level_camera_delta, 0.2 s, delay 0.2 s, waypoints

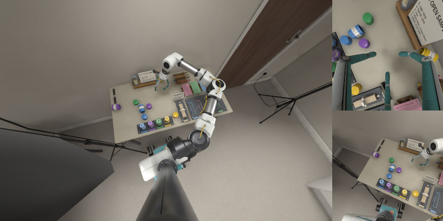R -69 867 561, -30 95 -5, 60 23 77, 79, tips 0 -46 199, 39 23 200, -40 23 199. Camera 1018, 0 93 36, 100 0 0

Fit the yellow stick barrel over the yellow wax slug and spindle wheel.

R502500580502496509499t500501500i500500500m500500500
